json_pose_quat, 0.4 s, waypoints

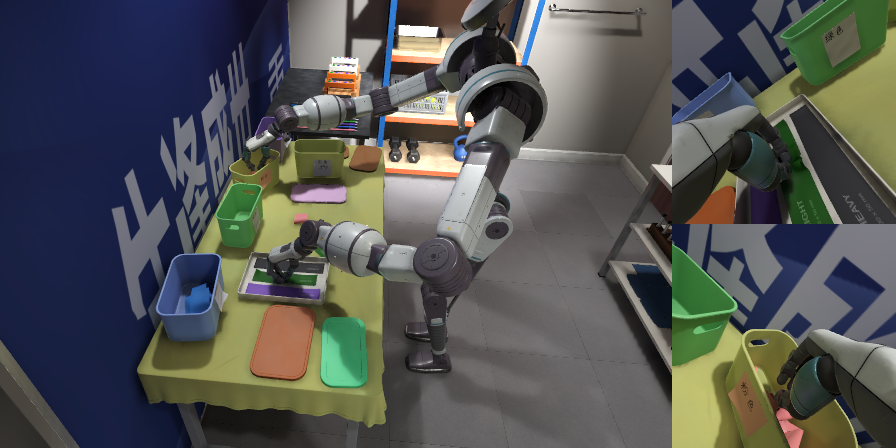R 849 -212 119, 11 -1 -99, 96 25 10, 9, tips 22 46 152, 30 76 154, 6 75 154. L 633 330 25, 0 0 -100, -100 0 0, 0, tips 22 -53 150, 30 -69 153, 6 -65 153. Base. Camera 384 1386 1125, 6 -78 -63, -100 -9 2
{"right": {"position": [0.849, -0.212, 0.119], "rotation": [0.044, 0.612, 0.789, 0.031], "gripper": 0.009, "thumb": [0.022, 0.046, 0.152], "index": [0.030, 0.076, 0.154], "middle": [0.006, 0.075, 0.154]}, "left": {"position": [0.633, 0.330, 0.025], "rotation": [0.000, -0.706, 0.708, -0.002], "gripper": 0.000, "thumb": [0.022, -0.053, 0.150], "index": [0.030, -0.069, 0.153], "middle": [0.006, -0.065, 0.153]}, "base": [0.000, 0.000, 0.000]}

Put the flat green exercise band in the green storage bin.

{"right": {"rotation": [0.045, 0.612, 0.789, 0.031], "gripper": 0.023, "thumb": [0.022, 0.036, 0.153], "index": [0.030, 0.080, 0.155], "middle": [0.006, 0.080, 0.154]}, "left": {"position": [0.633, 0.330, 0.021], "rotation": [-0.002, -0.706, 0.708, -0.001], "thumb": [0.029, -0.093, 0.126], "index": [0.029, -0.041, 0.139], "middle": [0.007, -0.051, 0.146]}}
